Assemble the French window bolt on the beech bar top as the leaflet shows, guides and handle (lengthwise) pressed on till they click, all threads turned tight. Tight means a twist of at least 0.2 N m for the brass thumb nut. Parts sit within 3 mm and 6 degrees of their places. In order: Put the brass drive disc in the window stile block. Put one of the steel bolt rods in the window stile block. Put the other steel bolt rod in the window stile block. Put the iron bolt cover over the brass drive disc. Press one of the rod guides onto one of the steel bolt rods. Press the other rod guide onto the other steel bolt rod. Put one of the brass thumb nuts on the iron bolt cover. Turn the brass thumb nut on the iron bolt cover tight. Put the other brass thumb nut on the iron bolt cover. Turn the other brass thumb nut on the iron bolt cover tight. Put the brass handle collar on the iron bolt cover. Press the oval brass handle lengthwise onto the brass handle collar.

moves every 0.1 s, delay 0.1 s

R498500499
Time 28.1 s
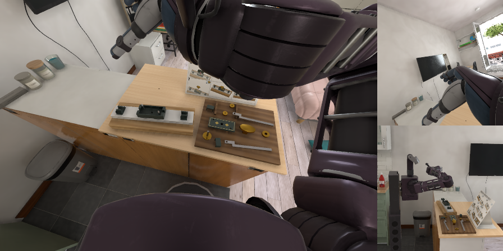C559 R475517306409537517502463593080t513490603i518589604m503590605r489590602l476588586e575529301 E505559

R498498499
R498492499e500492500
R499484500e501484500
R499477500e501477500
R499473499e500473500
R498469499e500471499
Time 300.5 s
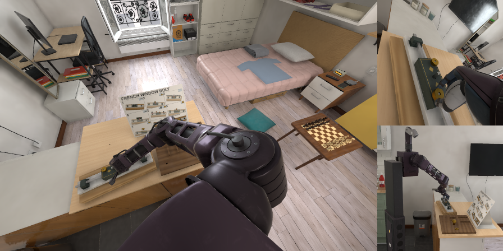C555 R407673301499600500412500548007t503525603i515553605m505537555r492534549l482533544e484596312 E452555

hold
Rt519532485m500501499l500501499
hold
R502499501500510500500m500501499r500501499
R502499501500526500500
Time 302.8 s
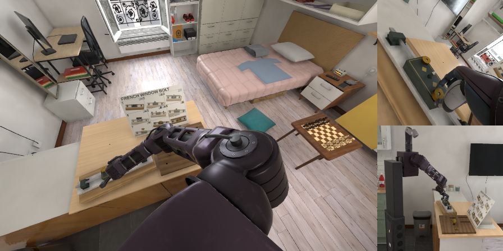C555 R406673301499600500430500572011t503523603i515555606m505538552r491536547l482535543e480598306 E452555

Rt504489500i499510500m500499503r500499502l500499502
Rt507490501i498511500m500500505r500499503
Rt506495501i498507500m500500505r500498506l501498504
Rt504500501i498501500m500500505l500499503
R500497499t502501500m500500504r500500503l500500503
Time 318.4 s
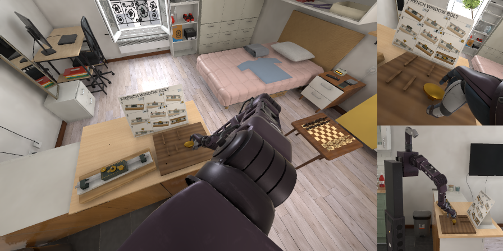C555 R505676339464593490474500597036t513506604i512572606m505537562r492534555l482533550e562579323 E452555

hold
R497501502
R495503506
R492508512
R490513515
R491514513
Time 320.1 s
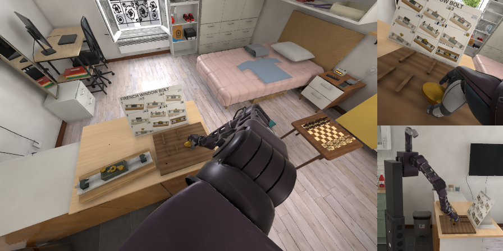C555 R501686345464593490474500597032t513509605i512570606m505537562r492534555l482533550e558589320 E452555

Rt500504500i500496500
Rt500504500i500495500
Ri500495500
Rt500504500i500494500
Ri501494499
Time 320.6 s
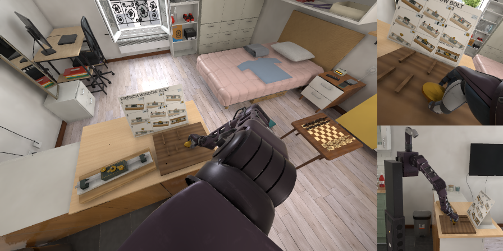C555 R501686345464593490474500597024t513514605i512565606m505537562r492534555l482533550e558589320 E452555

Rt501512498i502487497m500500498r500500498l500500498
Rt501520495i502480495m500500497l501500498
Rt501522495i502480495r500500497
Rt502522495i503479495m500500497l501501498
Rr500500498
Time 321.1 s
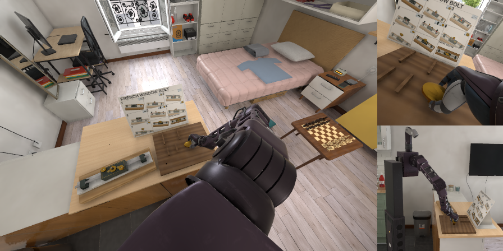C555 R501686345464593490474500597022t513515604i513563605m505537559r492534552l483533548e558589320 E452555

Rm500500497r500500498l500500498
Rr500500498l500500498
hold
R499497499m500500498r500500498l500500498
R499493499
R490483496e506492502
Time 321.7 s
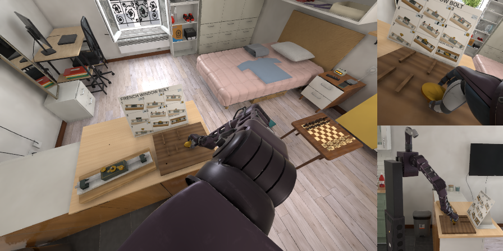C555 R501685344464593490474500597022t513515605i514563605m505537555r492534549l482533544e558588321 E452555

R474470490500499500500i501479494m500501498r499501499l500501499
R459462482500498500500
R449462478500497500500
R444468476500497500500t503522494r500501499l500501499
R442472475500497500500e474508508
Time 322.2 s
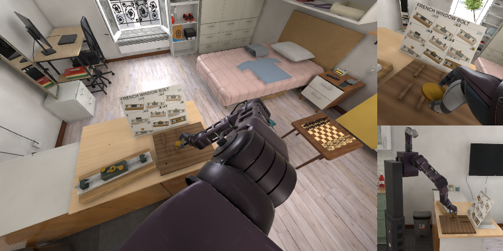C555 R482670337464593490472500596023t513515605i512563605m505538553r491535548l482535543e555585324 E452555

R441475475500497500500e468512507
R440476475500497500500e464515505
R439478474500497501500e460518502
R439479474500497501500e455518500
R439481474e451517497
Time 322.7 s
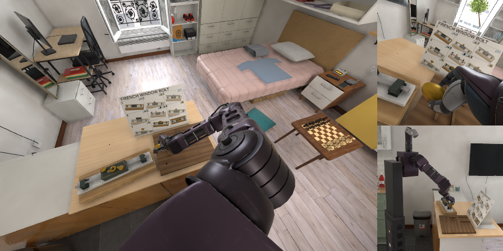C555 R454659325465593488467500594022t514515604i512563605m505538553r492536547l482535543e537593326 E452555

R438483473500498500500e446516494
R438484473500498500500t500522495r500501499e444514491
R438486473500497500500e441508490
R438488473500497500500e440504487
R437491473500497500500e439502482
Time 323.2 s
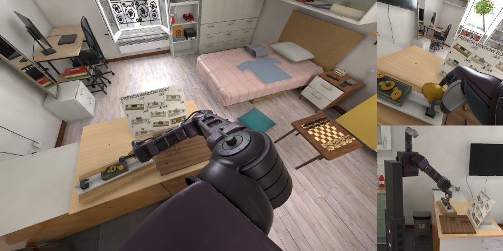C555 R423652312465593486463500593022t512515604i512563605m505538553r492536547l482535542e509599322 E452555

R438497473500497500500e441502476
R438503473501496501500e443500470
R449510477501496501500
R466515484500497501500
R484515492500498501500
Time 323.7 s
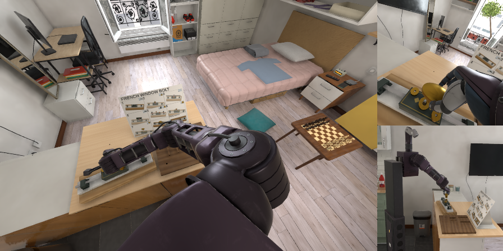C555 R398655301466593484458500591023t512515605i512563605m505538553r492536547l482535542e485600309 E452555

hold
hold
R501499499500500500500
hold
hold
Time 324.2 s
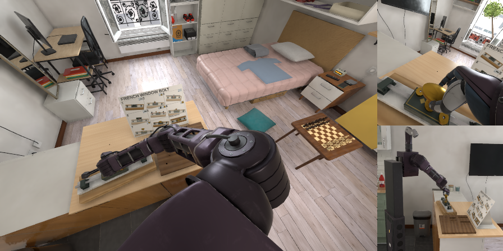C555 R396657301466593484457500590023t512515605i512563605m505538553r492536547l482535542e484600307 E452555

R500500499
R500502499500499500500
R500504499500497501500
R499505498501496501500
R499505499
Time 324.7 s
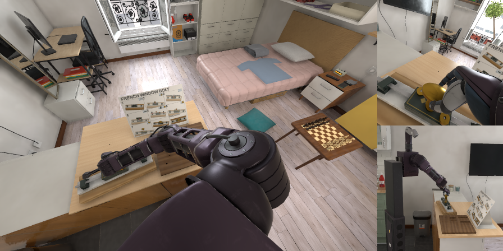C555 R396659301466593483454499589023t512515605i512563605m505538553r492536547l482535542e484601307 E452555

R500505498
R501505499
R501505499
R500505499
R500506499
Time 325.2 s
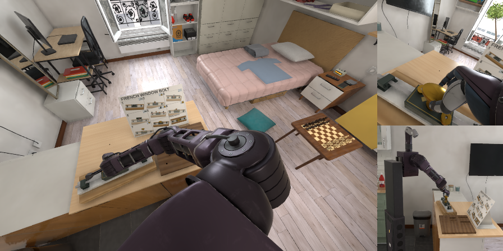C555 R395662301466593483454499589023t512515605i512563605m505538553r492536547l482535542e484602305 E452555

R500506499
R500505499
R500503499
hold
hold
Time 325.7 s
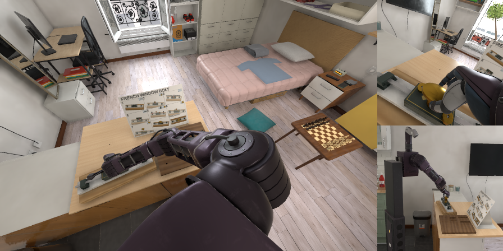C555 R395664301466592483454499589022t512515605i512563605m505538553r492536547l482535542e483602304 E452555

R500503498
R500506498500499500500t503531490i505471490
R500508498t503533489i505469489
R500510498i504468488
R499511498
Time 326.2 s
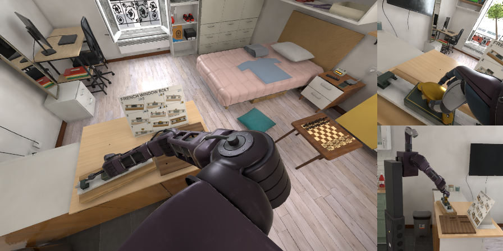C555 R395665301465592483453499588022t514516604i516563606m505538553r492536547l482535542e482603304 E452555

R498512498
R498514498
R498514498
hold
hold
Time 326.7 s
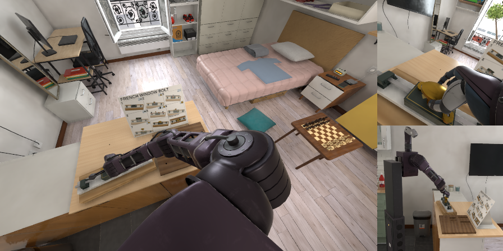C555 R394666301465592483453498588022t515516604i517563606m505538553r492536547l482535542e481603304 E452555

R498507498500501498500
R498502498500502498500e498499501
R498499498500502499500e499498502
R498498498e499498502
hold
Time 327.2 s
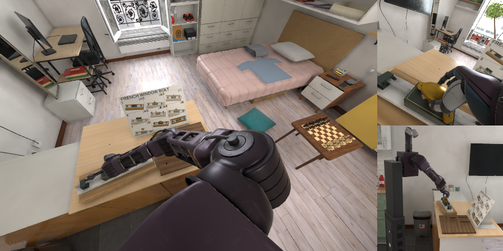C555 R395665301466592484455499589022t513516604i517563606m505538553r492536547l482535542e483602304 E452555

R499499498
Rt504532489
R499499499
hold
R499499499500501500500
R499498499500503500500
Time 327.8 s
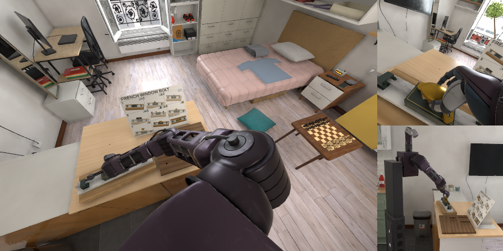C555 R395664301466592484455499589022t513516604i517563606m505538553r492536547l482535542e483602304 E452555

R499497499
R500497499501502501500
hold
R500498499t506533488
hold
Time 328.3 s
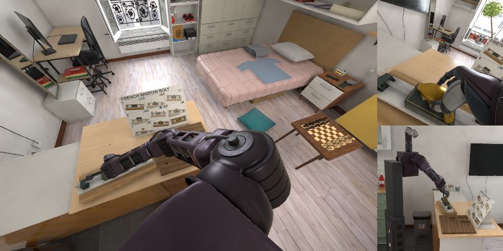C555 R396664300465592485458499591022t512516604i517562606m505538553r492536547l482535542e483602304 E452555

Rt507537485i501464484
R500499499t507542480i502459479
R500500499t505534487i501467486
Rt501512498i502488498
Rt499499500i502501500
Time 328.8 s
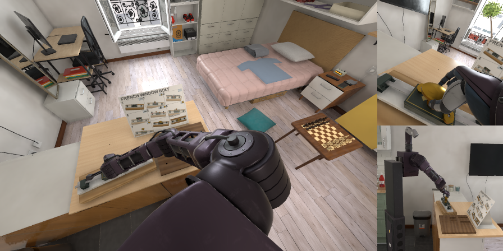C555 R395664301465592485458499591022t514516604i515563606m505538553r492536547l482535542e483603303 E452555

Rt499497500i501503500
Rt499495499i501505500
Rt500488499i500511500m500499504r500499503l500499503
Rt500492500i498507500m500500505
Rt500496500i497503499m500500506r500498505l500498505
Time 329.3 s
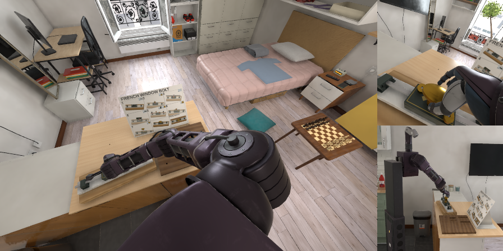C555 R395664301464592485458499591036t513506604i516572606m505537555r492536548l482534544e483603303 E452555

Rm500500505r500499503l500499502
R501496499t500501500m500499504l500500501
R501489499i499500500r500500502l501500501
R502474498m500500502
R506461497t500495500i499505500
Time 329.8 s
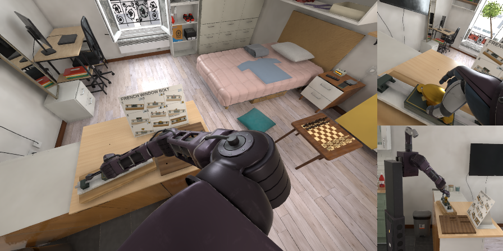C555 R396661301465592485458499591037t513505604i513573605m505536561r492534553l482533548e484602306 E452555

R516453495t500484499i500516499r500500502l500500501e512488525
R526453492l500500501e517488527
R528466491l500500501
R524482492l500500501
R514494494l500500501
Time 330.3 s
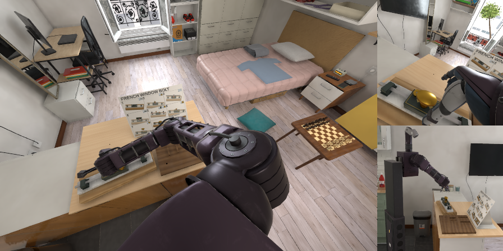C555 R405642298464592485458498591060t512490603i513589604m505537563r492534555l482533549e491598315 E452555

R505498497500500499500
R500500498
hold
hold
hold
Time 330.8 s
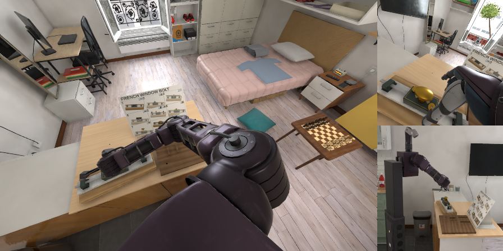C555 R407641297465592485458499591061t513489603i513589604m505537563r492534555l482533550e492598316 E452555

hold
R500500498
hold
hold
hold
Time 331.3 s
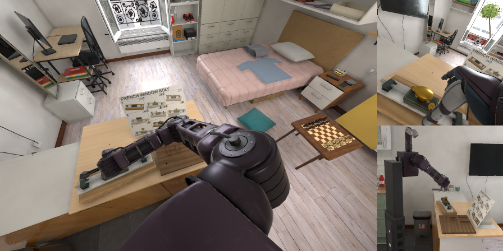C555 R407641297465592485458499591061t513489603i513589604m505537563r492534555l482533550e492598316 E452555

hold
hold
hold
hold
hold
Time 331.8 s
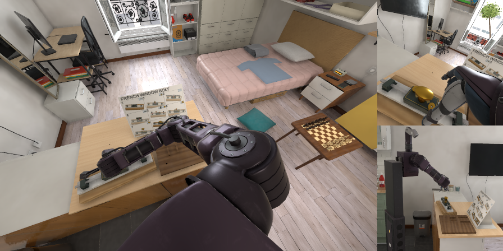C555 R407641297465592485458499591061t513489603i513589604m505537563r492534555l482533550e492598316 E452555

done
